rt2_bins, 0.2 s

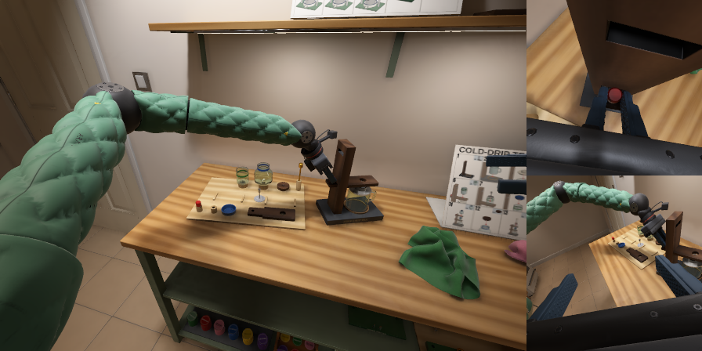R 600 -247 400, 23 93 -28, 96 -26 -7, 110. L 884 26 171, 25 -53 -81, -90 -43 0, 20. Camera 148 27 600, 81 28 -52, 32 -95 0

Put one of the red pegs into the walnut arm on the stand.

0 128 128 128 128 128 128 0 128 128 128 128 128 128 177
